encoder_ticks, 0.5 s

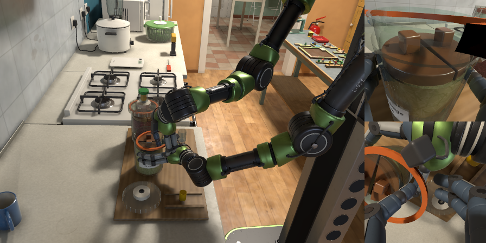R joints -36 34 62 -47 -100 -94, 591 34 165, 0 -14 -99, -53 84 -11, 24, tips 0 -21 145, 12 20 146, -12 20 146. L joints -13 12 52 98 -59 -20, 630 -50 102, 84 -52 -15, -53 -85 -1, 99, tips 0 57 145, 12 -59 147, -12 -59 147. Torso joints 805. Base. Camera 669 843 774, -14 -84 -53, -99 13 6
1636,2429,2750,1514,915,980,24,0,-21,145,12,20,146,-12,20,146,1896,2186,2644,3157,1379,1818,99,0,57,145,12,-59,147,-12,-59,147,805,0,0,2048

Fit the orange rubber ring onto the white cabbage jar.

1636,2430,2750,1514,915,980,8,0,-13,145,12,11,146,-12,11,147,1896,2186,2644,3158,1378,1817,84,0,26,145,12,-33,147,-12,-33,148,805,0,0,2048
